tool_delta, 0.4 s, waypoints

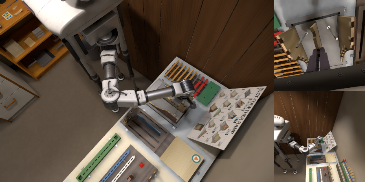R 159 986 352, -5 100 5, -66 1 -75, 5. Base. Camera 1106, -8 91 40, 100 9 0

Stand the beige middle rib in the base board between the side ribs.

R503500513500501500495 B500500500
